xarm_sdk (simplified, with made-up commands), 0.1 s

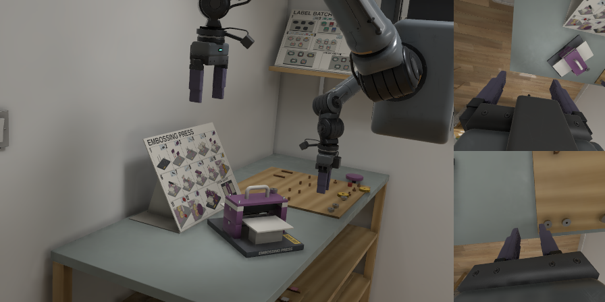R 302 -291 955, 0 0 -100, 8 -100 0, 40. L 432 315 1300, 0 0 -100, 0 -100 0, 94. Base. Camera -181 1391 1459, 44 -87 -23, -88 -47 8
right.set_servo_cartesian([302.2, -290.7, 954.8, 180.0, 0.0, 4.3])
right.set_gripper_position(360)
left.set_servo_cartesian([431.7, 315.3, 1299.7, 179.9, -0.1, 0.0])
left.set_gripper_position(850)
base.move(0.0, 0.0, 0.0)

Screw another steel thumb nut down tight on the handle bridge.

right.set_servo_cartesian([286.6, -333.3, 938.3, 180.0, 0.0, 17.4])
left.set_servo_cartesian([431.7, 315.2, 1299.8, 180.0, 0.0, 0.0])
base.move(0.1, -0.1, 0.0)
